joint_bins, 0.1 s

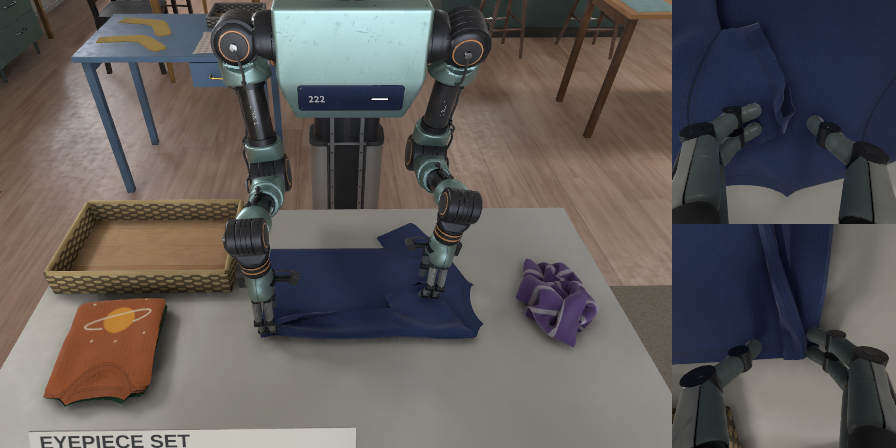R joints 3 -8 106 -2 -109 0, 427 -177 26, 0 10 -99, 100 0 0, 48, tips 0 -33 145, 12 32 146, -12 32 147. L joints -14 -6 123 4 -109 0, 333 177 26, 0 -18 -98, -100 0 0, 48, tips 0 33 145, 12 -32 146, -12 -32 146. Torso joints 751. Base. Camera 1090 -41 872, -75 1 -66, 1 100 0

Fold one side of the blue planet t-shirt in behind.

126 127 130 127 128 127 97 128 128 128 128 128 128 128 128 128 126 127 130 127 128 127 98 128 128 128 128 128 128 128 128 128 128 128 128 128
